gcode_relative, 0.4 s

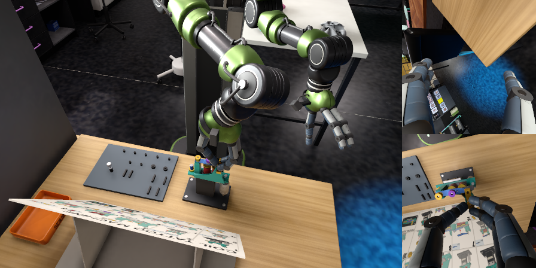R 566 133 1042, 2 5 -100, 13 99 5, 1, tips 0 -10 145, 12 8 146, -12 6 146. L 413 404 1008, 61 33 -72, -63 -34 -70, 126, tips 0 75 145, 12 -74 147, -12 -74 147. Base. Camera 952 165 1533, -68 -13 -72, -20 98 1

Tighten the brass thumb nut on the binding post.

T1 G91 G1 X1.2 Y0.3 Z1.8 A0.2 B-0.4 C17.9 S9.6
T1 M100 (thumb) 0.0 -5.9 0.7
T1 M100 (index) 0.0 4.7 0.6
T1 M100 (middle) 0.0 5.2 0.2
